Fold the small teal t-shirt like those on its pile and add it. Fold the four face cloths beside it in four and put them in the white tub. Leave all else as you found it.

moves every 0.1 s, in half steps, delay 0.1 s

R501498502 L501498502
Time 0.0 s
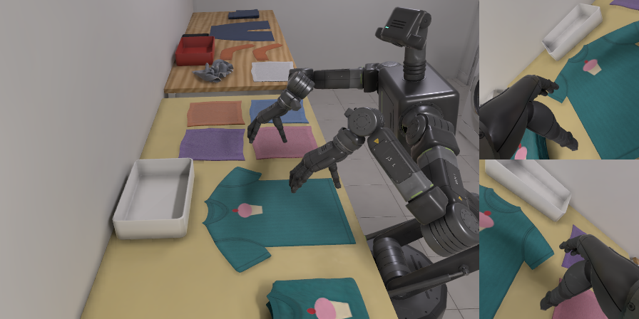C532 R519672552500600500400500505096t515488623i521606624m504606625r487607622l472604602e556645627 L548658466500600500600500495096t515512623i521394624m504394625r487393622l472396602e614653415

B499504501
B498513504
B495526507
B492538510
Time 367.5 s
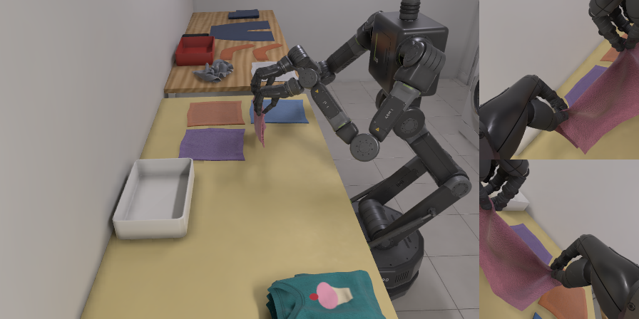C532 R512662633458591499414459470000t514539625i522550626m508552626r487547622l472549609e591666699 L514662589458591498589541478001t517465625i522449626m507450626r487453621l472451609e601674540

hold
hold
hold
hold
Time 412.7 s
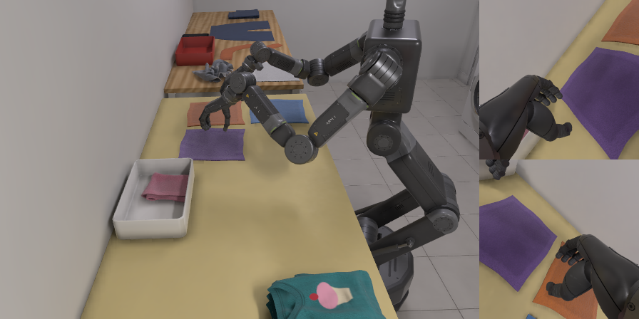C532 R486671641496600500401496485049t515514624i521579625m504579625r487580622l472582609e580655673 L472673579496600500595504468050t515486624i521421625m504421625r487420622l472418609e546665524

R421544460500492500500 L483538514502492499500
R430552465500492500500 L482540513499492498500
R445558473500494500500 L479548513499494498500
R461566478499496498500e472474455 L479558513500496497500
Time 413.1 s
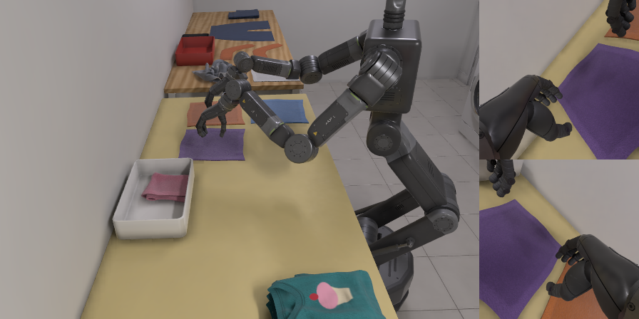C532 R472679634497600500402497480049t515514624i521579625m504579625r487580622l472582609e570648662 L469680582497600500596503472050t515486624i521421625m504421625r487420622l472418609e546666527

R474570485500498497500e478472469 L484568511
R482570492e481472474 L487568509500500497500
R490562498500500500500e486480478 L490560506500500497500
R497544500499500498500e489486481 L493544504
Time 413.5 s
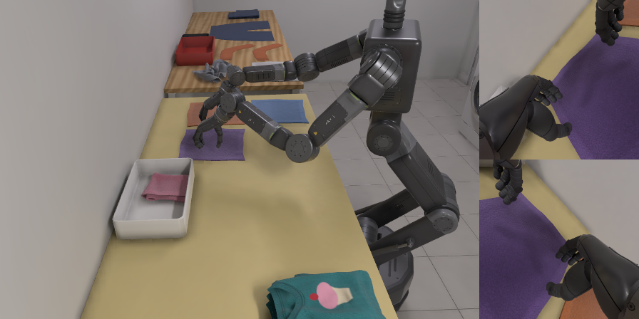C532 R465693630499600500403500477049t515514624i521579625m504579625r487580622l472582609e565642655 L465693584499600500597501474050t515486624i521421625m504421625r487420622l472418609e548667530

R501524502e492492488 L497526503
L501508502500500500500
R503498500
hold
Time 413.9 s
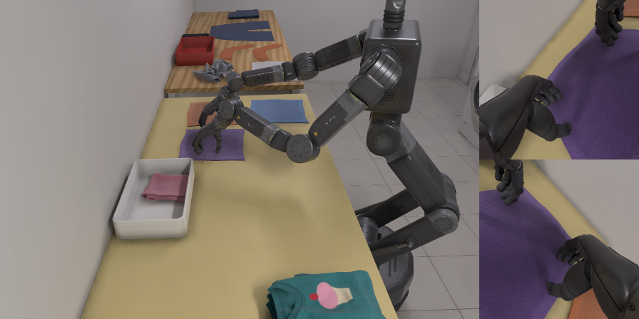C532 R464700630500600500403500477049t515514624i521579625m504579625r487580622l472582609e564641653 L464700584500600500597500474050t515486624i521421625m504421625r487420622l472418609e548668531

hold
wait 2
R505496503
hold
hold
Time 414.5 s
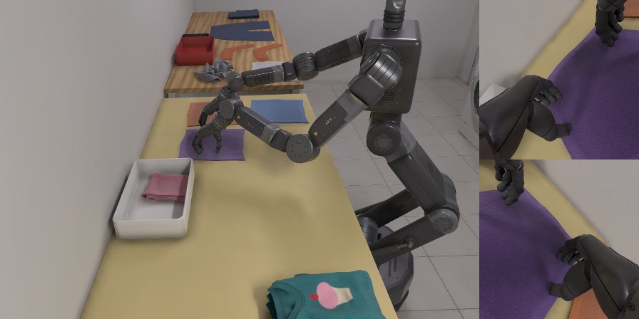C532 R465700630500600500403500477049t515514624i521579625m504579625r487580622l472582609e564641653 L464700584500600500597500474050t515486624i521421625m504421625r487420622l472418609e548668531

hold
R501500502 L501498502
R501506502 L501506502
R503512500 L501514502
R504516499 L503518500
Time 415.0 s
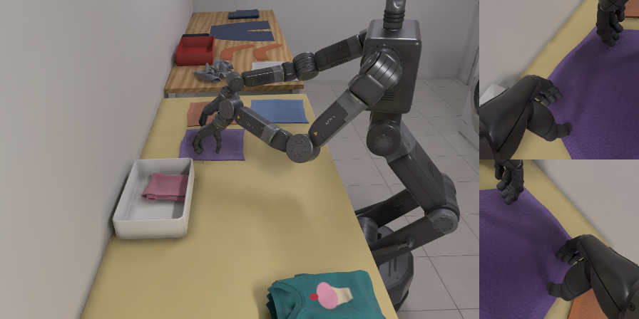C532 R465700630500600500403500477049t515514624i521579625m504579625r487580622l472582609e564641653 L463700584500600500597500474050t515486624i521421625m504421625r487420622l472418609e548668531

R503516500 L503514500
R503510500 L503510500
R504508502 L503510500
Ri501501500m500501501 L503512500
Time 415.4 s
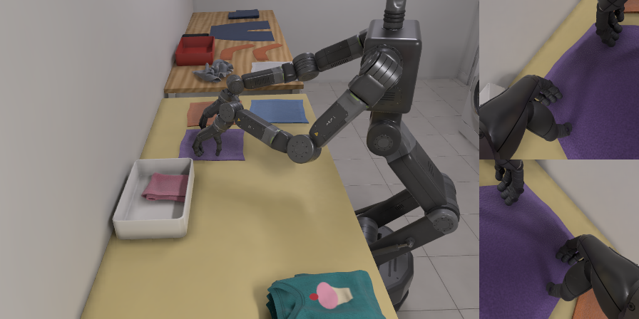C532 R465703630500600500403500477049t515514624i521578625m504579625r487580622l472582609e563641651 L464703584500600501597500474050t515486624i521421625m504421625r487420622l472418609e549669531

Ri501501500
R504510502t500500501 L503510500i501500500
Ri500501500
hold
Ri500502500
Rm500501500 Lm500499501
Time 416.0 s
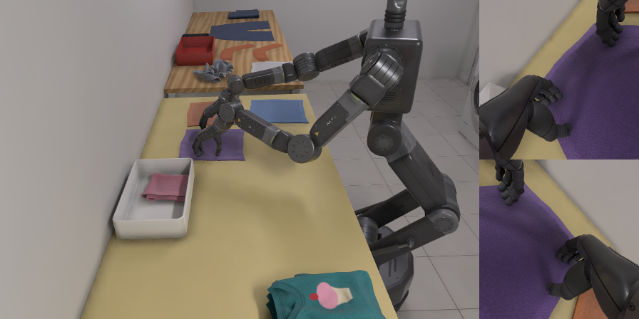C532 R465703630500600500403500477049t515515625i521579625m504579625r487580622l472582609e563641650 L463703584500600501597501474050t515486624i521421625m504421625r487420622l472418609e549669531

hold
Lt500499501
R503510503t500505499i500496500m500495500r500495500l500494500 Lt500495500i500505500m500505500r500505500l500504500
Ri500495500
R503508503t500505500r500495500l500494500 Lr500505500l500504500
Rt500504500i500495500m500495500r500494500l500494500 L503508500t500495500i500505500m500505500r500505500l500504500
Rt500504500i500495500m500495500r500494500l500494500 Lm500505500r500505500l500505500
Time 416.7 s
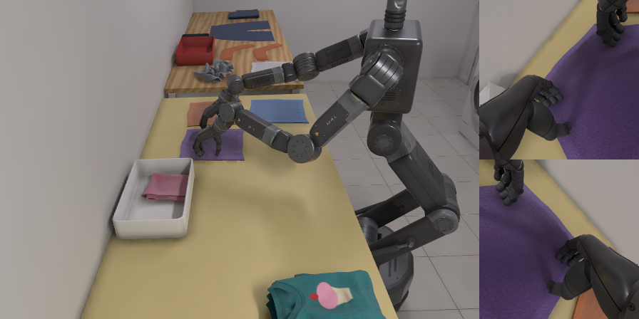C532 R465703630500600500403500477043t515517624i521576625m504575625r487575622l472576609e563640650 L463703585500600501597501474044t515484624i521425625m504425625r487425622l472422609e549669531

R504510502t500505500m500495500r500494500l500495500 Lt500495500i500505500r500505500
Ri500496500m500495500r500494500l500495500 L504510499t500495500i500505500m500505500r500505500l500505500
Rt501505500i500496500m500495500r500494500l500495500 Lr500505500l500505500
Rt501505500i500496500m500495500r500494500l500495500 Lt501495500i500505500m500504500r500505500l500505500
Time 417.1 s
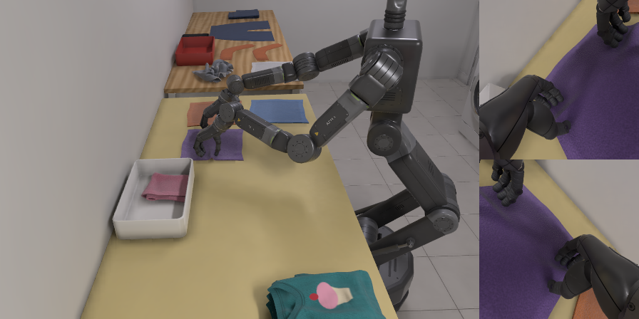C532 R465703630500600500403500477037t514519624i521572625m504571625r487569622l472570609e563640650 L463703585500600501597500474038t514481624i521429625m504429625r487430622l472427609e549669532

R504508505t501506500i500496500m500495500r500494500l500495500 Lt501494500i500505500m500504500r500505500l500505500
Rt501506500i500496500m500495500r500494500l500495500 Li500505500m500504500r500505500l500506500
Rt500506500i500496500m500495500r500494500l500495500 Lt501494500i500505500m500504500r500505500l500506500
Rt500506500i500496500m500495500r500494500l500495500 Lt500494500i500505500m500504500r500505500l501506500
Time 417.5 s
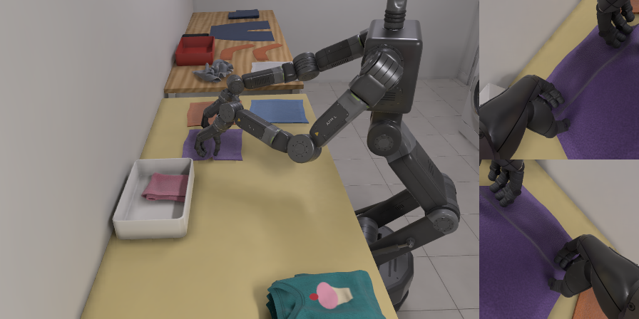C532 R465703630500600500403500477027t515523625i521567625m504565625r487561622l472563609e563640650 L463703585500600501597500474028t515477625i521434625m504434625r487437622l472434609e549669532

R503510503t500507500i500496500m500495500r500494500l500495500 L503508497t500494500i500506500m500504500r500505500l501506500
Rt500507500i500496500m500495500r500494500l500495500 Lt500493500i500506500m500504501r500505500l500506500
Rt501507500i500496500m500495500r500494499l501495500 L503510497t500493500i500506500m500504501r500505500l500506500
R504510505t501508499i500496500m500495499r500493499l501495500 Lt500493499i500507499m500505500r500505500l500506500
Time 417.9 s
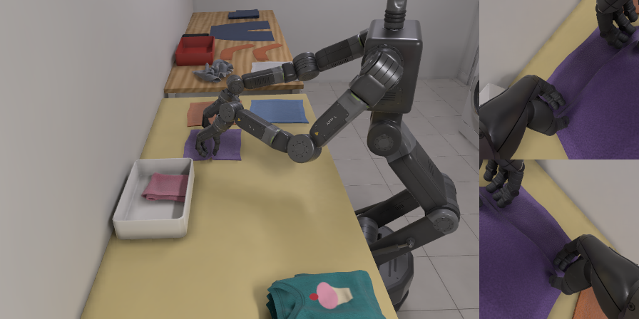C532 R465703630500600500403500477017t514528625i521562625m504560626r487554622l472557609e563640650 L463703585500600501597500474018t515472625i521439626m504438625r487443622l473441609e549669532

Rt501508499i500495500m500494499l500495500 Lt500493499i500507499m500506499r500505500l500506500
Rt501508499i500495500l500495500 Lt500493499i499507499m500506499r500506500l500506500
R504508505t500503499i500495500m500495500 Li499506500m500505500r500506500
Ri500494500m500495500 Lt500495500i499506499m500505500
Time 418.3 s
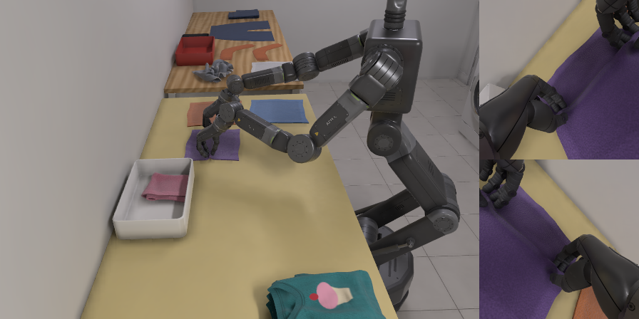C532 R464703630500600500403500477009t515532625i521558626m504556626r487548622l472551609e563640650 L463703585500600501597501474006t515465624i522445626m504444625r487449622l472449610e549669532

Ri500494499m500494499 Lt500495500i500507498m500505500
R505510506i500493499m499496499 Lt500494500i500503499m500506500
Ri500493499m500499499 Lt500498499m500506499
Lt501488497i499507498m500504498
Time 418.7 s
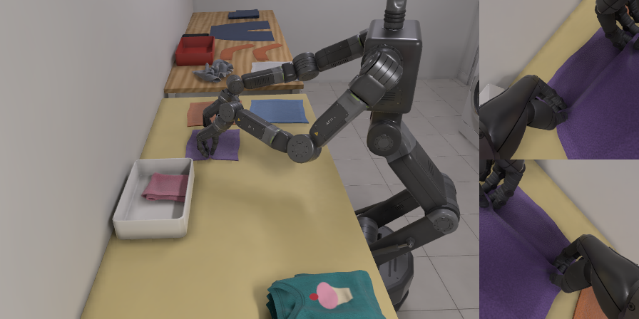C532 R464703630500600500403499477006t515532625i521553626m504552626r487547621l472549609e563640650 L463703585499600501597501474002t515464625i522447626m504447626r487453622l472451610e549669532

Rt500511497i499495498m500496498 Lt503474489i498515494m500508495
Rt502525491i498489495m500492497 Lt505461481i498522490m501511494
R505510506t504538483i498482491m500489495 Lt506459478i498523488m501512493
R505510506t505540480i498481490m501489494 Li499523489
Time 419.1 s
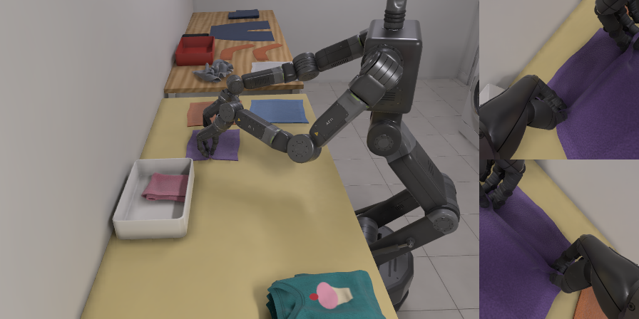C532 R464703630500600499403499477004t515531625i521550625m504552625r487547621l472549609e563640650 L463703585500600501597501474000t514463625i520448626m504448626r487453622l472451610e549669532

Rt505540481i499480490m501489495 Lm501512494
hold
Rt505538481
Rt505539481i498477489m504488494 Lt505461479
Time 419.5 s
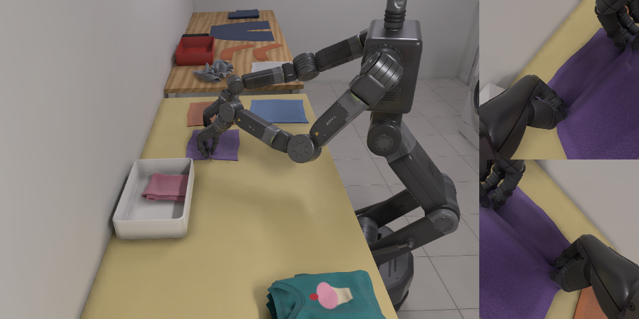C532 R464703629500600499403499477001t515535624i521552626m501550625r487546621l472549609e563640650 L463703585500600501597501474000t515462625i521448626m506449626r487453622l472451610e549669532

hold
Ri498476489
Rt505539480 L505508496i497524489
R504502507t505540480i497476488m504487494 L505500496
R505490509501502502500 L505490496497500500500
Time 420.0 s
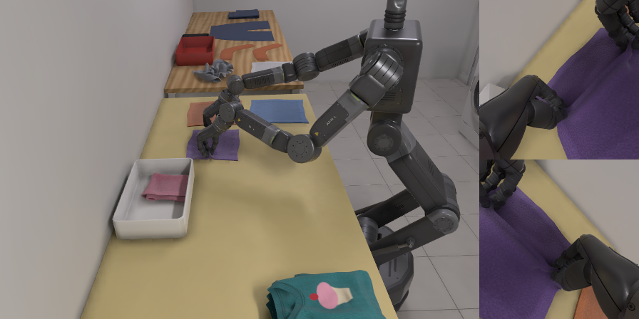C532 R464703629499600499403499477000t515535625i521551626m502550626r487546621l472549609e563640650 L463703585500600501597501474000t515462625i521448626m506449626r487453622l472451610e549669532

R506476508e507502536 L503474497t505460479
R506462508e505490540 L503458497498500504500m498513494
R505452506501500504500e501482538 L504450499m498513493
R507452505e502486533 L506452498498500504500t505459478
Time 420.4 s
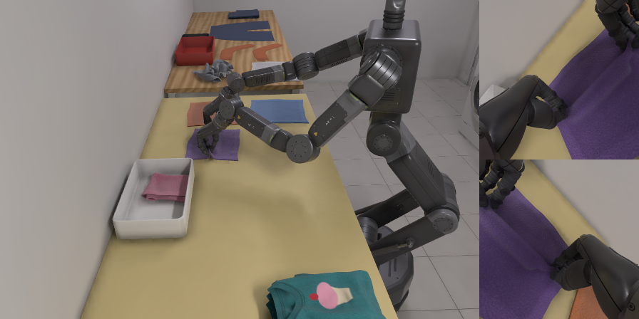C532 R465699630499600500403499478000t516535625i522551626m501550626r487547621l472549609e564641655 L464699585499600500597501474000t516462625i522449626m505449626r487453622l472451610e548668531

R505452506501500504500 L503452497498500504500i496524488
R504454505 L503454497
R504464505 L502462499500500503500
R502474506501502502500 L502474499
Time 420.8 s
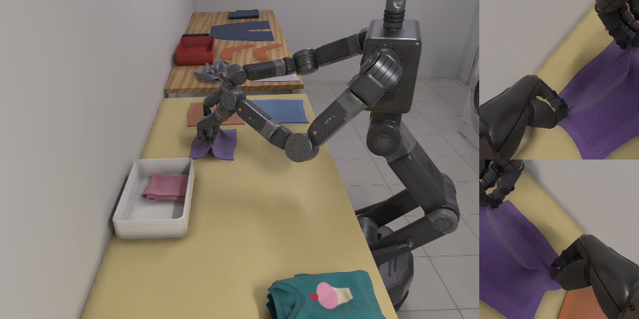C532 R465690630496600500403496477000t516536625i522551626m501550626r487547621l472549609e565638661 L464690585496600499596503474000t517461625i523449626m508450626r487453622l472451610e547667531

R502486506 L503486500
R502492506
hold
L502498499
